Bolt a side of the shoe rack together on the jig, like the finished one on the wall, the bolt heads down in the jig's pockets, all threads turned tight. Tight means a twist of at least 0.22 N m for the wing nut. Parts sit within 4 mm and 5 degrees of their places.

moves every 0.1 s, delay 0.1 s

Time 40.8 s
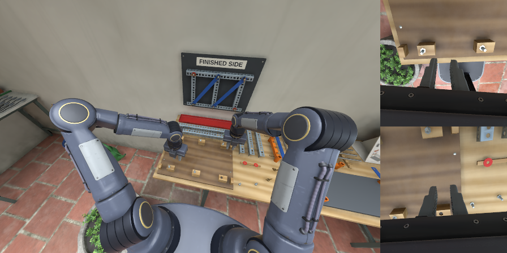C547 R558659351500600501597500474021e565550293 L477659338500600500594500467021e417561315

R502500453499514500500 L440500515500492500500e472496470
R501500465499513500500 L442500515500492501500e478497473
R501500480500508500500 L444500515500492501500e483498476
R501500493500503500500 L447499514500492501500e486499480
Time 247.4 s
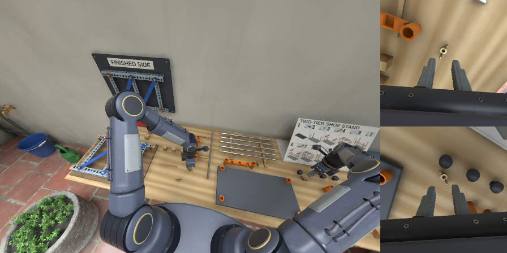C547 R671680322500600500593500536027e619581277 L497680337500600500509500400027e449560325

hold
hold
R500511499 L499511500e503509507
R500523499499501499500 L499523500501500500500e509516512
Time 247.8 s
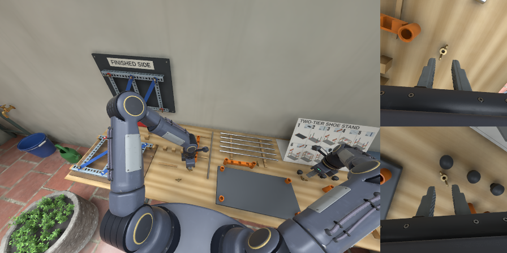C547 R671680322500600500593500537027e620581276 L498680337500600500508500400027e449560326

R499530499 L499530500e514519514
R499528500 L499529500
R500522498 L498523499
R499515499 L499516499
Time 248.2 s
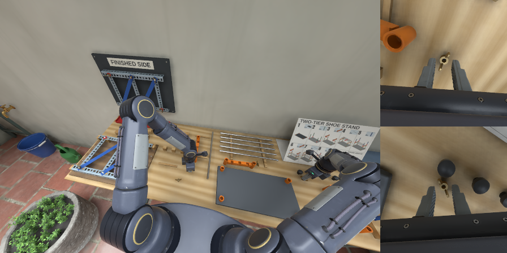C547 R671692322500600499593500536027e621588279 L497692337500600500508500400027e454567331

R499507499 L499508499
hold
hold
R499499500501500500473 L499499499500500500473
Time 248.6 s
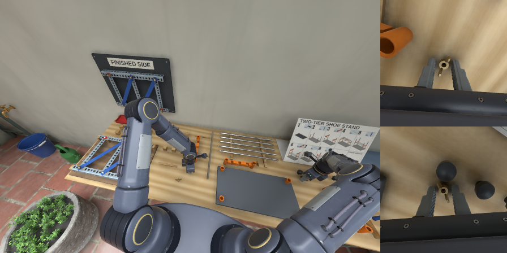C547 R671696321501600499593500536027e622592279 L497696337500600500508500400027e456570332

hold
L499500500
hold
hold
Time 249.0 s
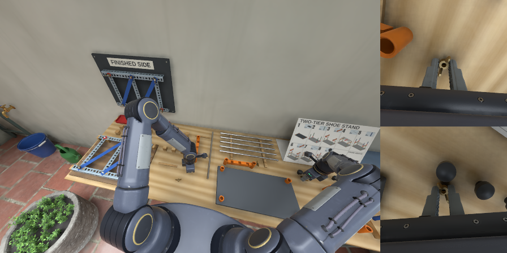C547 R671696322500600500593500536014e622592279 L497696337500600500508500400014e456570332

hold
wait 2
R497498497 L499484499
R495494495 L499468499500497500500
R496481495 L499462499500485500500
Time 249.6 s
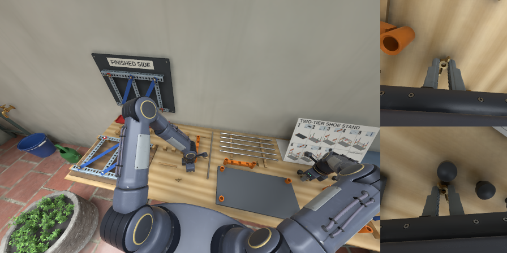C547 R670696321500600500593500536014e622591279 L497691337500600500509500400014e455569331

R498466498 L499464499500470500500
R497450501499496500500 L500468498500457500500
R493441502499490500500 L500474498500450500500
R485437506500485500500 L500475498500445500500
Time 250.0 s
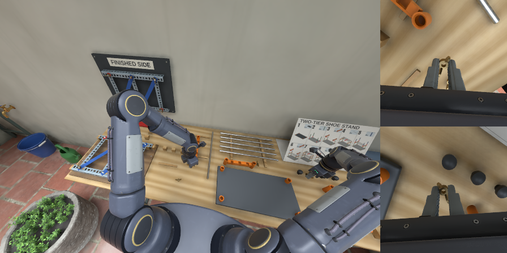C547 R669680321501600500592499540014e620582276 L497677337500600500555501416014e451557323

R473445511500482501500 L500476498500445499500
R459461519500480501500 L501476497500444499500e503482480
R447481524500480500500 L501477496500446500500e503484481
R441493527500480500500 L502478495500446500500
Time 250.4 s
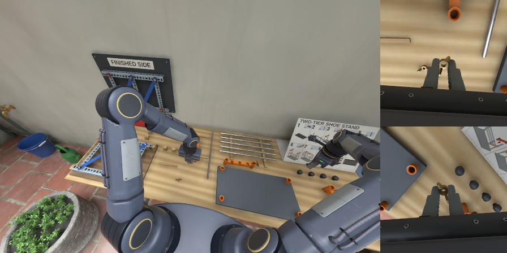C547 R656660327500600500578500563014e613567273 L498667336500600500599500483014e454549314

R440497527500480500500 L503480493500446500500
R440499527500480500500 L506485490500445500500
R440500527500480500500 L507491488500445500500
R440500527500480501500 L507496488500445500500
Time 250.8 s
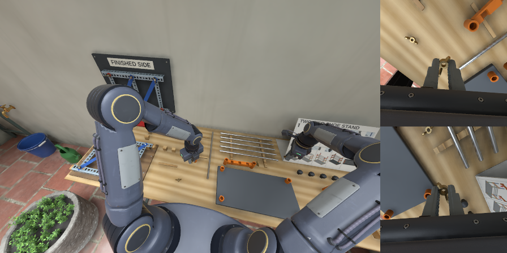C547 R631659339501600500556500583014e605560277 L500660333500600500580500560014e457542305

R439499528500480501500 L506499489500445500500
R440499527500480500500 L505500490500446500500
R439499527500480500500 L504499492500449499500
R440499527500480500500 L502499495500469499500e507499494
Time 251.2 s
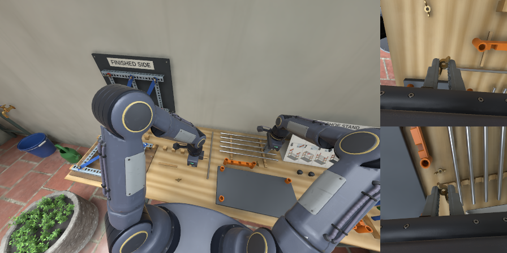C547 R606660351500600500528500596014e598559284 L503659329500600500513500599014e465539297

R439499528501479500500 L500500498500487500500e502500499
R439500528501480500500 L499500499
R441500527500480500500
R442499526500480500500
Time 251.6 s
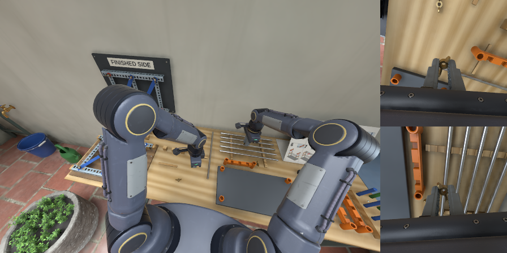C547 R583660362500600500502500600014e590562294 L504659328500600500493500600014e468539295

R445499524500480500500
R453499521501480501500
R465499515501481501500
R483499507500488500500
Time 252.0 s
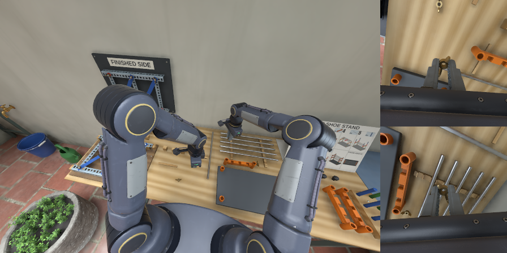C547 R559660373500600500469500595014e580567304 L504659328500600500493500600014e468539295

R494499502500496500500 L500499499
hold
hold
hold
hold
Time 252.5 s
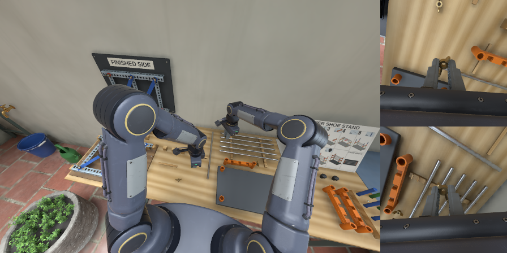C547 R556659375500600500462500593014e578569306 L504659328500600500493500600014e468539295

R500500498
R501500498
hold
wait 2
B500502500
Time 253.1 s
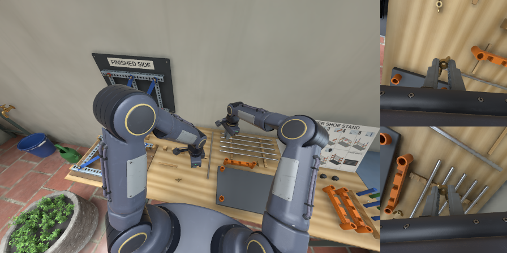C547 R556660375500600500462500593014e578569306 L504659328500600500493500600014e468539295

B499507500
B497514500
B495523500
B494531500
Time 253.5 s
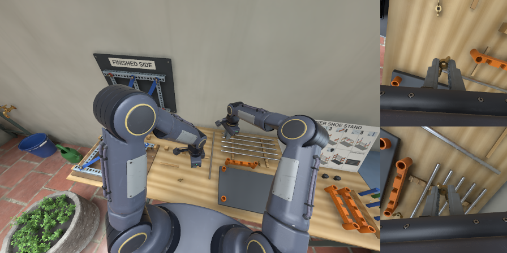C547 R556660375500600500462500593014e578569306 L504659328500600500493500600014e468539295

B493538501
B491544501
B490550501
B489556500
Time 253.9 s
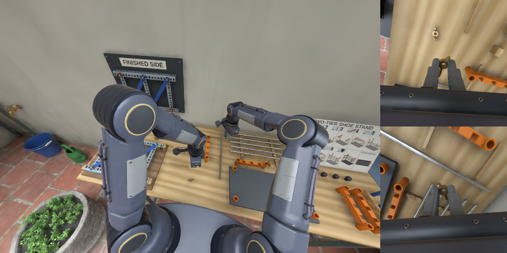C547 R556660375500600500462500593014e577569306 L504659328500600500493500600014e467539295

B488560501
B487565501
B487566501
B486570501
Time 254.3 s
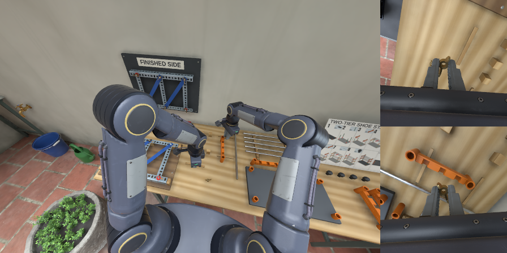C547 R556660375500600500462500593014e582569306 L504659328500600500493500600014e471539295

B486571501
B486572501
B486570501
B486569501
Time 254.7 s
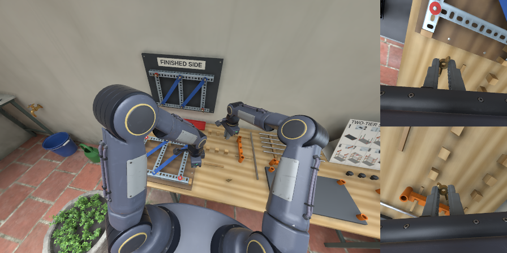C547 R556660375500600500462500593014e582569306 L504659328500600500493500600014e472539295

B487566500
B488565500
B488560501
B489556501
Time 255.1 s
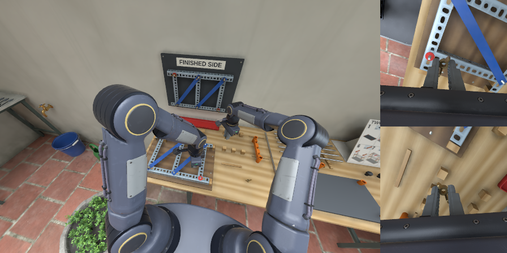C547 R557660375500600500462500593014e582569306 L504659328500600500493500600014e471539295

B490551501
B492545500
B493538500
B494530501
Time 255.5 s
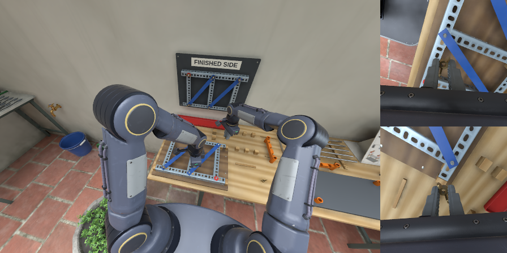C547 R557660375500600500462500593014e581569306 L504659328500600500493500600014e470539295

B495523501
B497515500
B498507500
hold
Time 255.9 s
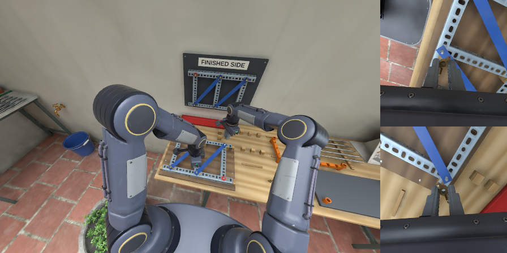C547 R557660375500600500462500593014e579569306 L504659328500600500493500600014e469539295

hold
R500499499
hold
hold
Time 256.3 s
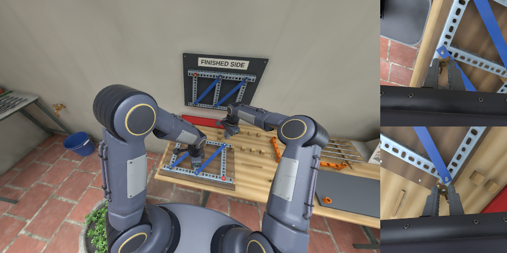C547 R556660375500600500462500593014e578569306 L504659328500600500493500600014e467539295

hold
hold
R503509502 L504509499
R506518505500501500500 L508520498500501500500
R508525506 L509526498500502500500
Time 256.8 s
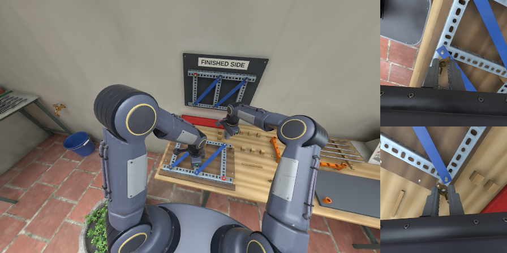C547 R557661375500600500462500593014e578570307 L505660328500600500493500600014e469539296

R507524505501501500500 L507526498
R504521502 L504522498
R500515500 L501515499
R499507499 L499508499
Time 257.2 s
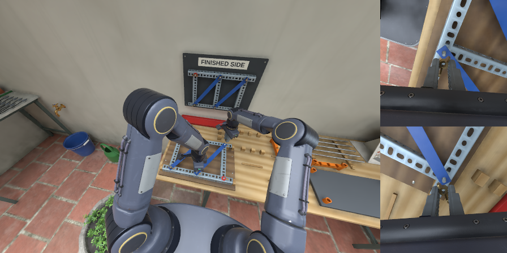C547 R559670377500600500464500593014e579576310 L508670327500600499495501600014e477545301

hold
R500499499
hold
R500500499 L499500499
R500506500 L499506500500500501500
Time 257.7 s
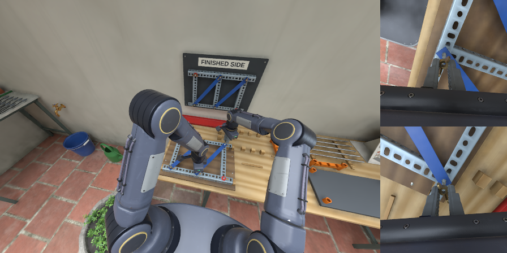C547 R559673377500600501464499593014e579577311 L508673327500600500495500600014e479546303

R500512500 L500513500
R500513500 L500513500500500501500
R500509500 L500509499
R499505499 L499505499
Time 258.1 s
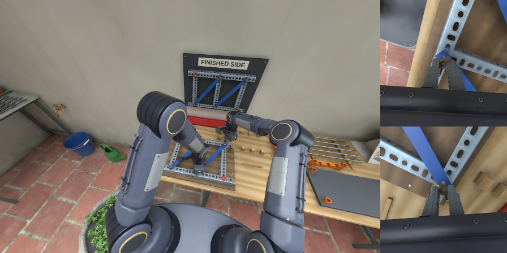C547 R559677378500600500464500593014e578580312 L508678327499600499495501600014e482549305

R499504499 L499505499
R500505499 L500505499
R500505499 L500505499
R499505499 L500505499
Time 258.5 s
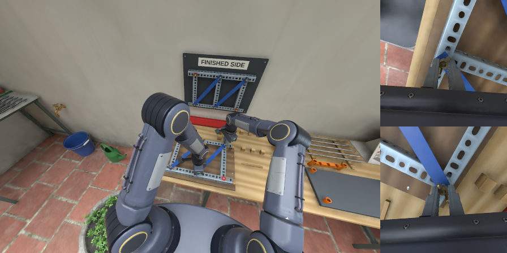C547 R559680378500600501464499593014e578581313 L508680327499600500495500600014e484550306

R499504499 L499505499
R500502499
R500500499
hold
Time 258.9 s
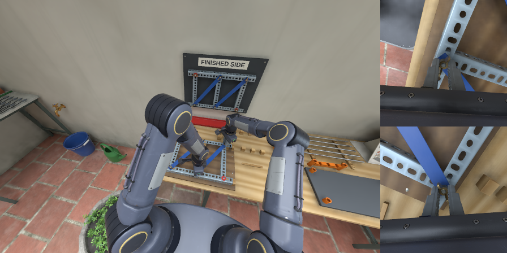C547 R560682378500600501464499593014e578582313 L508682328499600500495500600014e485551307

hold
R500501499499520499500 L500501499500523499500
R500501499499541499500 L499501499500547499500e483503515
R500501499500550499500 L499501499500557499500
R500501499500550500500 L499501499500556499500
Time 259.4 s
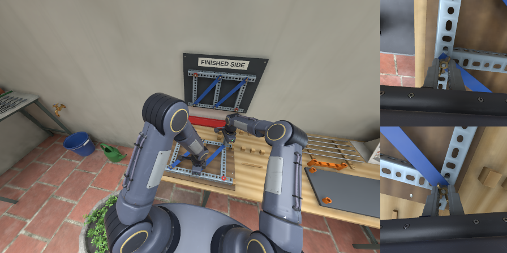C547 R559682378500600500483500598014e576581314 L508682328499600500518500598014e482552310

R500501499500551500500 L499501499500558500500
R500501499500550499500 L499501499500558500500
R500501499500551499500 L499500499500558500500e479509517
R500501499501550500500 L499500499500557500500
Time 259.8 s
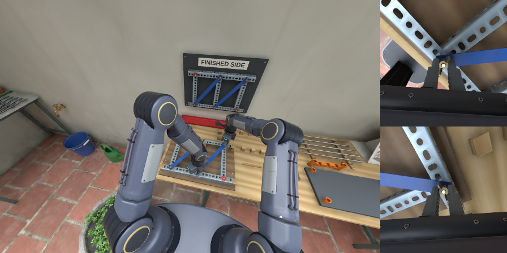C547 R559682378500600500560500580014e571579314 L508682327500600500590500544014e474554315

R500500499501551500500 L499500499500558500500
R500500499500551499500 L499500499500557500500
R500500500500551499500 L500500499500556500500
R500500500500550500500 L500500499500556500500
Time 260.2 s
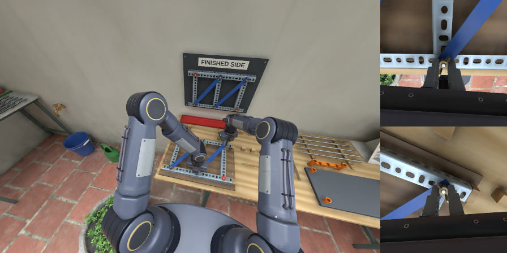C547 R559682378500600500598500519014e566577314 L508682327500600500593500462014e466557321

R500500500501551500500 L500500500500557500500e482514514
R500500500501551500500 L500500500500557500500
R500500500500550499500 L500500500500556500500
R500500500500551499500 L500500499500558500500
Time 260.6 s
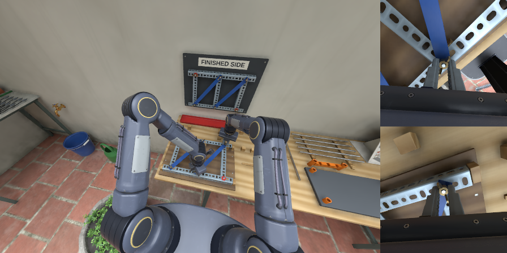C547 R559682378500600500586500448014e560576315 L508682327500600500535500406014e459562326

R500500500501550500500 L500500499500556500500
R500500500501550500500 L500500499500557500500e486514510
R500500500501550499500 L500500499500557500500
R500500500501551499500 L500500499500557500500
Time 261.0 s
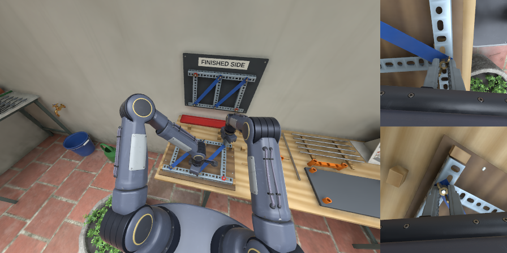C547 R559682378500600499529500404014e554576315 L508682328500600500454500411014e454567330

R500500500501551500500 L500500499500557500500
R500500500501550500500 L500500499500557500500
R500500500500549500500 L500500500500556500500
R500500500500550500500 L500500499500557500500e489513507
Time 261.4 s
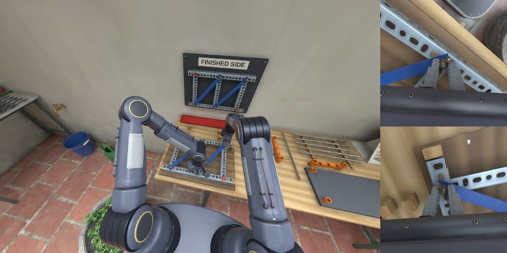C547 R559682378500600500456500410014e547577315 L508682328500600500403500475014e450571333

R500500500501550499500 L500500499500556500500
R500500500501550499500 L500500499500556500500
R501500500501550499500 L500500499500558500500
R501500500500547500510 L500500499500554500510
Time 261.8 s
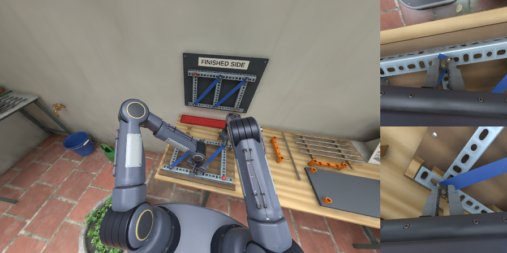C547 R559682378500600500407500463014e541579316 L508682328500600500416500554014e446576335

R500500500500529500506 L500500499500533500506e494508504
R500500499501511500500 L499500500500513500500
hold
L500499499
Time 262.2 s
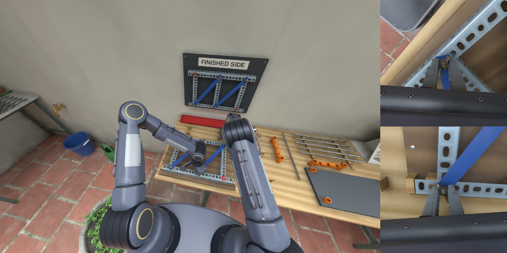C547 R560682378500600500400500507016e538580316 L508682328500600500454500589023e444579336

R500499499
R500499499500496500526 L501499498500496500526
R500499499500475500500 L500500499500478500500
R500499499500452500500 L500500499500458500500
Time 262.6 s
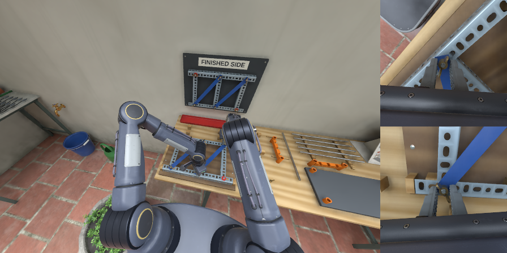C547 R559682378500600500400500504020e538580316 L508682327500600500453500588020e444579336

R501499498500442500500 L500499499500449500500
R501499498500439500500 L500499499500446500500e505492497
R500499499500440500500 L500499499500447500500
R500499500500438500500 L500500499500446500500
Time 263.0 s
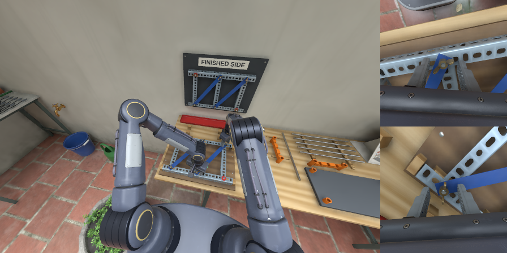C547 R560682378500600500425500433046e544578316 L508682328500600500408500539046e447575335

R500499499500439500500 L500499499500447500500
R500499499500439500500 L500499499500446500500e507492495
R500499499500440500500 L500500498500447500500
R500500499500440500500 L500500499500448500500
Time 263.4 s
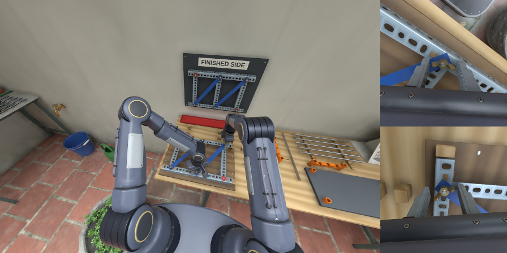C547 R559682378500600500507500400046e552576315 L508682327500600500408500461046e450571332

R500499499500440500500 L500499499500448500500
R500499498500440500500 L500499499500447500500e509492495
R500499498499440500500 L500499499500447500500
R500499499500438500500 L499499499500446501500
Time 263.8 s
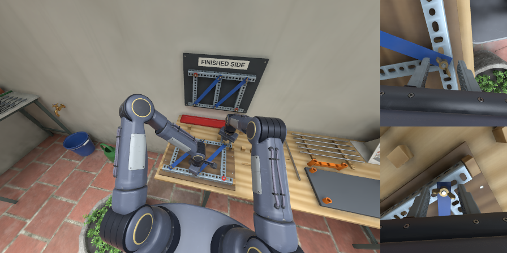C547 R559682378500600500581500442046e559576315 L508682327501600500461500408046e454566330

R500499500500439500500 L500500499500447500500
R500499499500440500500 L500500499500447500500
R500500499500439500500 L499499499500447500500
R500500499499440500500 L500499500500447500500e511493492
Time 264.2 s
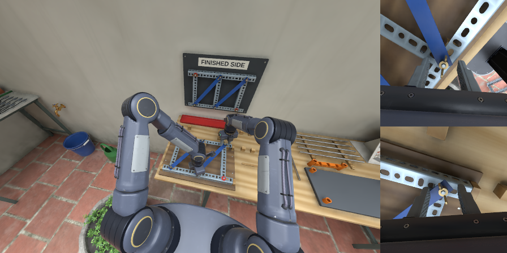C547 R559682378500600500596500529046e567577314 L508682327500600500539500408046e460562326

R499499499499440500500 L500500499500447500500
R499499499500439500500 L500500499500447500500
R500499499500440500500 L500499499500448500500
R500500499500439500500 L500499499500447500500
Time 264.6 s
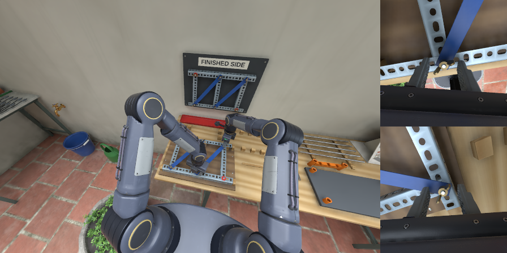C547 R559682378500600500538500592046e573580314 L508682327500600500592500462046e466557321

R500500499500439500500 L499499499500447500500
R500499498500438500500 L499499499500446500500e514494490
R499499499500439500500 L500500499500446500500
R499499499500439500460 L500500499500447500460
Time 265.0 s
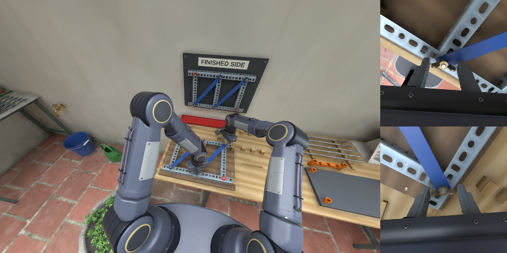C547 R559682378501600500451500587046e579583313 L508682327500600500592500538046e472554316

R500500499500439500460 L500499499500447500460
R500499499500443500460 L499499499501451500460
R499499499500465500500 L499500499501470500462
R499499499500486500460 L499500499500488500500
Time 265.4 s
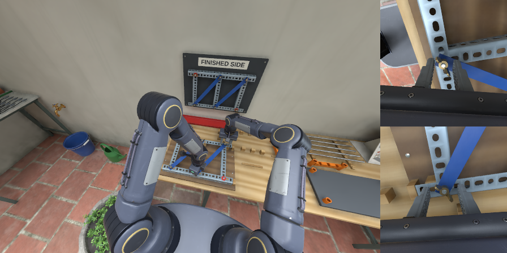C547 R559682378501600500402501519044e583586313 L508682327500600500540500592023e480552311

R499500499500498500471
hold
hold
hold
hold
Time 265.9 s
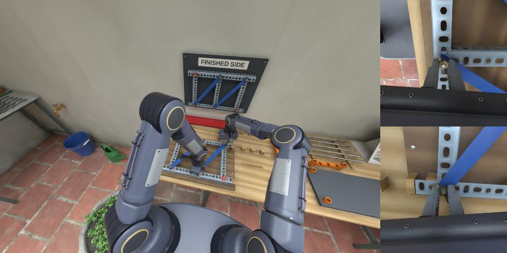C547 R559682378500600500400500506014e584587313 L508682328500600500530500595014e480552310

hold
R500500499500525500500 L499500499500522500500
R500500499500550500500 L499500499500544500500e484505514
R500499500500560500500 L499500499500552500500
R500499500500561499500 L499500499500553500500
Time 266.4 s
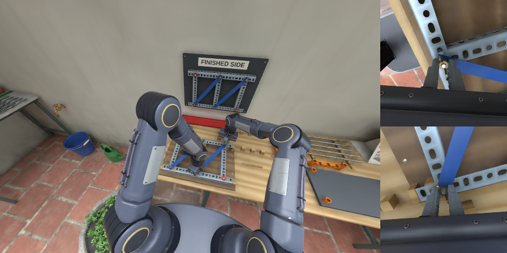C547 R559682378500600500413500550014e582585313 L508682328500600500565500576014e478552312

R500499500500561499500 L499500499500553500500
R500499500501562499500 L499500499500554500500
R500499500501562499500 L499500499500554500500e480510516
R500499500501561500500 L499500499500553500500
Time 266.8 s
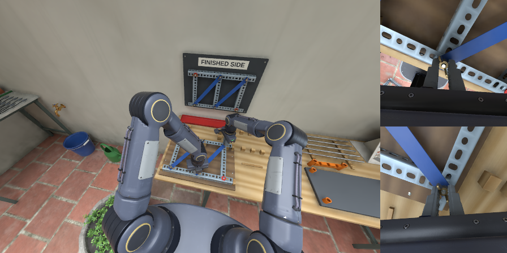C547 R559682378500600499474501597014e577582314 L508682327500600500599500517014e471555318

R500499500501562500500 L499500499500554500500
R500499500500561499500 L499500499500553501500
R500499500500561499500 L499500499500553501500
R500499500501560499500 L499500500500553500500
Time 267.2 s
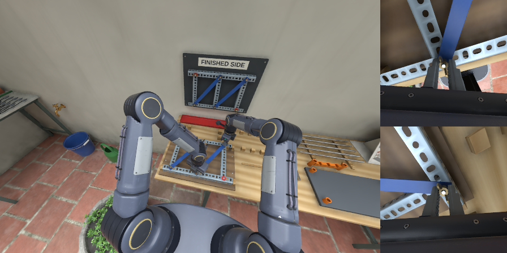C547 R559682378500600499560501580014e571579314 L508682327500600500581500442014e463559323

R500499500501561499500 L500500500500554500500
R500499500501562499500 L500500500501554500500e486513511
R500499500500561500500 L500500499501553500500
R500499500500560500500 L500500499500552500500
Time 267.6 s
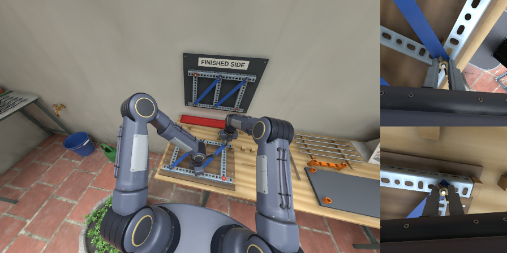C547 R559682378500600500600500492014e564577315 L508682327500600500506500400014e457564328

R500499500501560499500 L500500499500552500500
R500499499501560499500 L500500499500553500500
R500499499501561500500 L500500499500553500500
R500499499500562500500 L500500499500554500500e488513508
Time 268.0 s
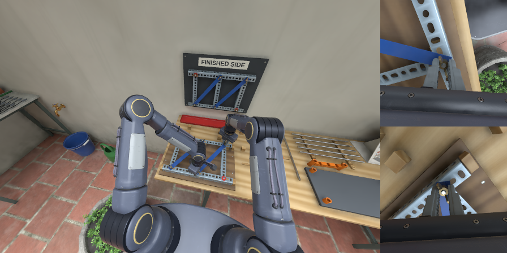C547 R559682378500600500557500418014e557576315 L508682327500600500435500424014e453568331

R500499499500562499500 L500500499500554499500
R500499500500561499500 L500500499500553499500
R500499499501561500500 L500500499501553500500
R500499499501561500500 L500500499501554500500
